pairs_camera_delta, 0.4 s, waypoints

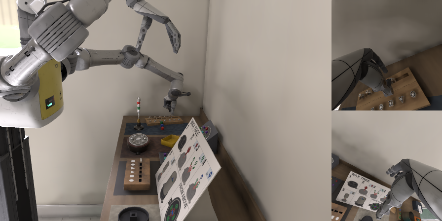R -29 -203 983, -3 95 31, 100 4 -5, 104, tips 9 -10 133, 25 112 135, 7 113 135, -11 113 131. L 32 13 1959, -5 91 41, 33 40 -86, 9, tips 17 -33 122, 18 -69 124, 7 -47 80, -11 -43 71. Base. Camera 1468, 2 -95 -31

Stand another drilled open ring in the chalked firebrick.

R: rotation rx=+0.1 ry=+0.0 rz=+0.0 | L: position x=-1 y=+18 z=+6 grip=+1 thumb thumb_x=+0 thumb_y=+0 thumb_z=+0 middle middle_x=+0 middle_y=+0 middle_z=+0 ring ring_x=+0 ring_y=+0 ring_z=+0 | base forward=+0 left=+0 turn_left=+0.0
